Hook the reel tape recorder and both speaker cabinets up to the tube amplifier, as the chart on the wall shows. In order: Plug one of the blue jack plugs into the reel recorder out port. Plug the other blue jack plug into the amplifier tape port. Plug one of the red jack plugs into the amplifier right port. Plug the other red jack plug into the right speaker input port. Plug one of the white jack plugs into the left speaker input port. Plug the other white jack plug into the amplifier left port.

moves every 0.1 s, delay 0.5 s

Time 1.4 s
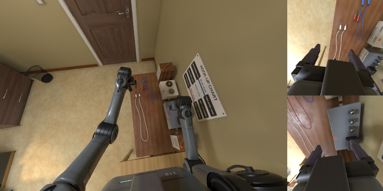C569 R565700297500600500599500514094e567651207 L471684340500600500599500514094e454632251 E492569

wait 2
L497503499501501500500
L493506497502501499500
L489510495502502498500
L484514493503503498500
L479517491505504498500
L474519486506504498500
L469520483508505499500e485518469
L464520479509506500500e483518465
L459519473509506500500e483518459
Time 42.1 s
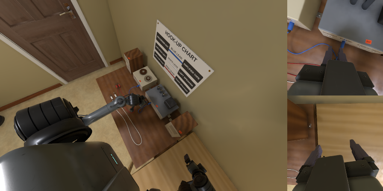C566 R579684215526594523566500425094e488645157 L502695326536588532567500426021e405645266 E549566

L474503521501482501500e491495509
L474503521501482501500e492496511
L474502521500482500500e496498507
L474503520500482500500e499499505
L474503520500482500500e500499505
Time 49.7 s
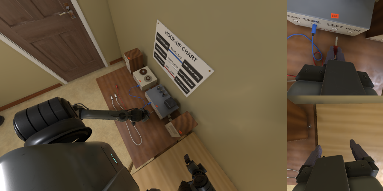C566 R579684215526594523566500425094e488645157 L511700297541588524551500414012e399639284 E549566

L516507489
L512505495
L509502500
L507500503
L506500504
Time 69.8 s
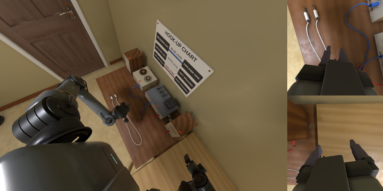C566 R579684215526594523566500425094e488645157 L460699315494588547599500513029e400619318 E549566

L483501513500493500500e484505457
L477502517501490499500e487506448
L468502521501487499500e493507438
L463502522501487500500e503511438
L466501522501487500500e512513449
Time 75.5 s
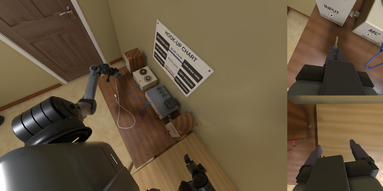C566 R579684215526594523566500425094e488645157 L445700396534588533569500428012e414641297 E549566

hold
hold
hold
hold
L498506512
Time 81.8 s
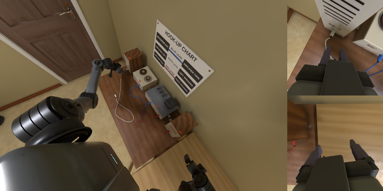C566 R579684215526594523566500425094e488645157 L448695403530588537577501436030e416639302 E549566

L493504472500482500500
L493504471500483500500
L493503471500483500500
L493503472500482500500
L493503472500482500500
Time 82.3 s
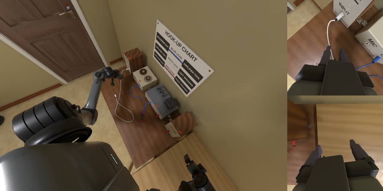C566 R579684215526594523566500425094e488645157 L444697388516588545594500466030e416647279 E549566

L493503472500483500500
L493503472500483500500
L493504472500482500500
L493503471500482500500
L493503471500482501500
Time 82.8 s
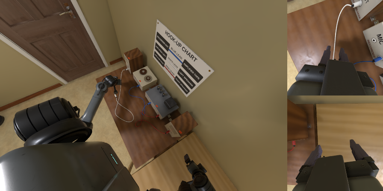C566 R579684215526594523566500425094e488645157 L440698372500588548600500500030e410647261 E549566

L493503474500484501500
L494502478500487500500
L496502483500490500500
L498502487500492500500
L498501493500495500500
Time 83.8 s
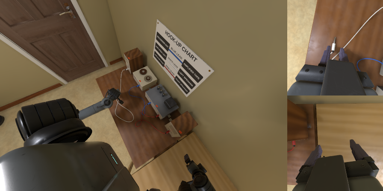C566 R579684215526594523566500425094e488645157 L434701344474588540584500555030e384633265 E549566

L498524504500501500500
L497525505
L497520504
L498512502
L499506501
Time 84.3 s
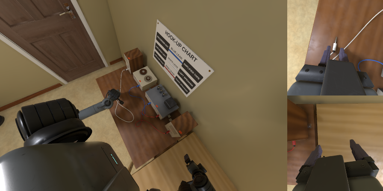C566 R579684215526594523566500425094e488645157 L433704344473588540583500556030e384633264 E549566

hold
L500500500
L500500500500500500470
hold
hold
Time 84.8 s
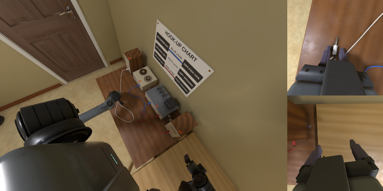C566 R579684215526594523566500425094e488645157 L432714346473588540583500555030e390638261 E549566

hold
hold
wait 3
L500489500
L502478499500501500500
L509473496499507500500
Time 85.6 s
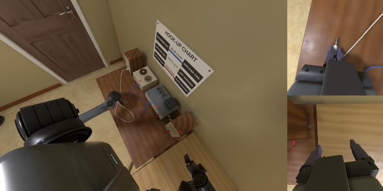C566 R579684215526594523566500425094e488645157 L432715346473588540583500555013e391638261 E549566

L518473492499512500500
L524478489500515500500
L526485488500517500500
L527492488500518500500e489490511
L527498487500518500500e492492512
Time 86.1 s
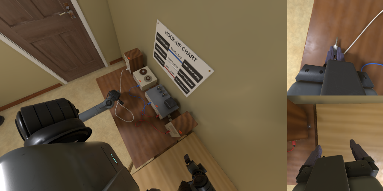C566 R579684215526594523566500425094e488645157 L433708346474588541584500553012e389636261 E549566

L527500488500518500500e496495509
L528501487500518499500e498497507
L528500487500517499500
L527500487500517500500
L527500487500518500500
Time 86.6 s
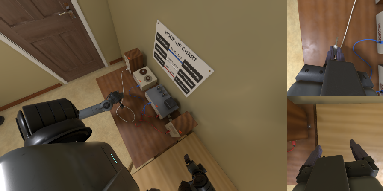C566 R579684215526594523566500425094e488645157 L447699339488588546597501525012e381631266 E549566

L527500486500518500500
L527500485499517500500
L528500486499517499500
L528500486500518499500
L527500485500518500500
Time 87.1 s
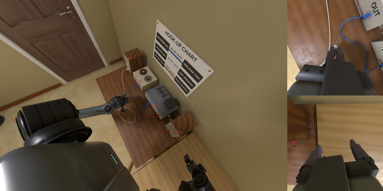C566 R579684215526594523566500425094e488645157 L462700332504588548600501491012e380628272 E549566

L526500486500517500500
L527501485500518500500e507505505
L527500485500518500500e508506506
L526500486499517500500e510507504
L526500485499517500500
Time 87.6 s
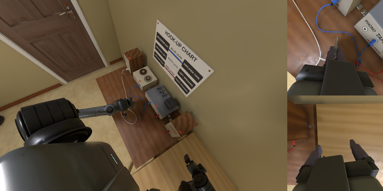C566 R579684215526594523566500425094e488645157 L477700324520588544591500458012e382630276 E549566

L526500485500517499500
L523500487500515500500
L518500489499513500500
L514500492499510500500
L510500495500507500500
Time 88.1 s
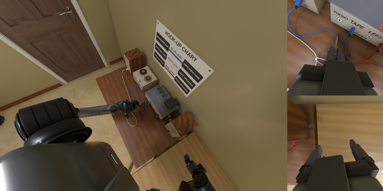C566 R579684215526594523566500425094e488645157 L492700317533588535572501430012e386633279 E549566

L505500497
hold
hold
hold
L505502496
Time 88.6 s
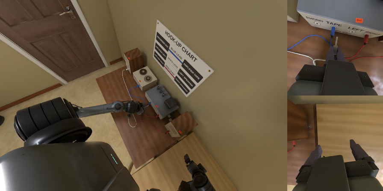C566 R579684215526594523566500425094e488645157 L503700311540588525552500415012e393637281 E549566

L509505492
L513507488
L514507486
L515507487
L516507489
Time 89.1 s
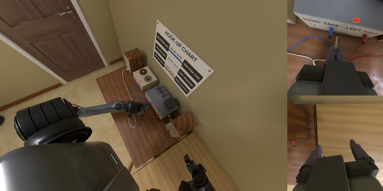C566 R579684215526594523566500425094e488645157 L503700310541588525551500414012e393637281 E549566

L513505494
L509502500
L507501503
L506500504
L506500504
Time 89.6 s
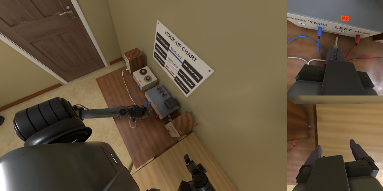C566 R579684215526594523566500425094e488645157 L511704303541588525551500414012e399640282 E549566

L507500504
L507500504
L508499504
L508499505500500499500
L508498505
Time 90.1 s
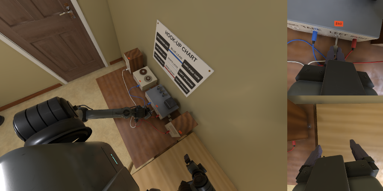C566 R579684215526594523566500425094e488645157 L516705304541588525551500414012e404642282 E549566

L509498505501500498500
L508497505
hold
hold
hold
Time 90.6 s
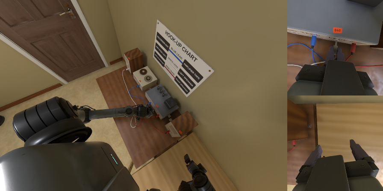C566 R579684215525594523566500425094e488645157 L519705306541588524551500414012e408644282 E549566

L507498504
L510498505501500497500
L511498506
L512498507
L512497507
L510497506501500498500
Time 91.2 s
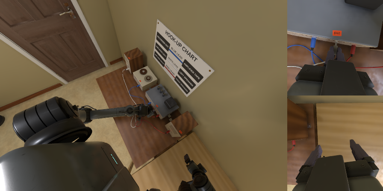C566 R579684215525594523566500425094e488645157 L520705306541588524551500414012e409645282 E549566

L510497505
L511497506
L511497506501500497500
hold
L507498504501500498500
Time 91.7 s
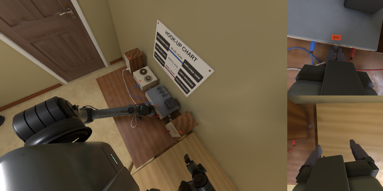C566 R579684215525594523566500425094e488645157 L523705308541588525551500414012e412645282 E549566

L503499502
L500500500500500499500
L498500498499500500500
L497501498
L497501498500500501500
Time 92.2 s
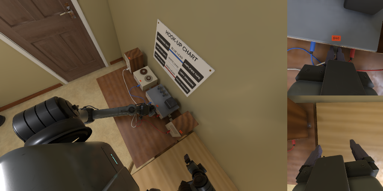C566 R579684215525594523566500425094e489645157 L523705308541588525551500414012e412646282 E549566

hold
hold
L499500499
L501500500500500500518
hold
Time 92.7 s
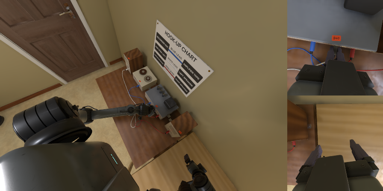C566 R579684215526594523566500425094e488645157 L522705308541588524551500414012e411645281 E549566

hold
L501500500
hold
hold
L499498500
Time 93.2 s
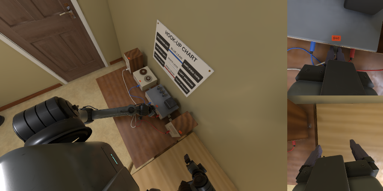C566 R579684215526594523566500425094e488645157 L523705308541588525551500414012e411646281 E549566

L497490499
L493481496
L482476490
L472475484
L465477480e463482503
L463480478500500500540
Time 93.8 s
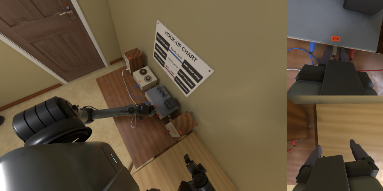C566 R579684215526594523566500425094e488645157 L523705308541588525551500414030e411646281 E549566

L467483481500501500540
L473486484500500500540
L480490487500500500540
L486493492500500500540
L493497496500500500540
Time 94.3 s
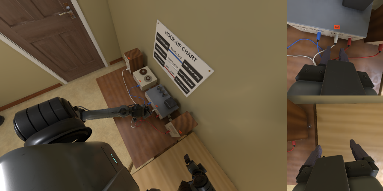C566 R579684215525594523566500425094e488645157 L511692301541588525551500414030e399640280 E549566

L498499499500500500530
hold
hold
hold
hold
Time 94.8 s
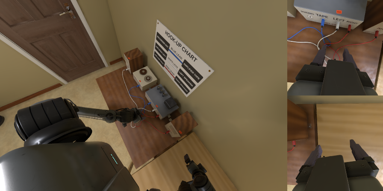C566 R579684215525594523566500425094e488645157 L497685293541588524551500414064e385629288 E549566

hold
hold
hold
hold
hold
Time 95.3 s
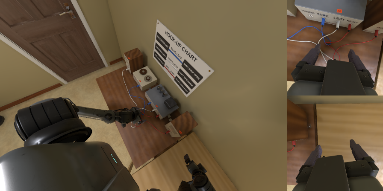C566 R579684215526594523566500425094e488645157 L497685292541588524551500414094e385628289 E549566

hold
hold
hold
hold
hold
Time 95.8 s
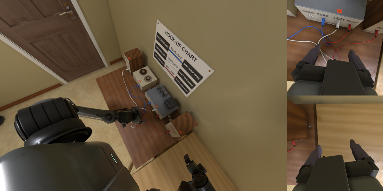C566 R579684215526594523566500425094e488645157 L497685292541588524551500414094e385628289 E549566

hold
hold
hold
hold
hold
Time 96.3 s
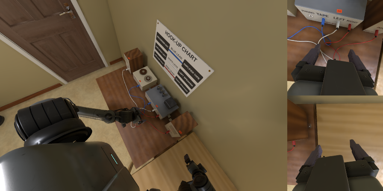C566 R579684215526594523566500425094e488645157 L497685292541588524551500414094e385628289 E549566

done
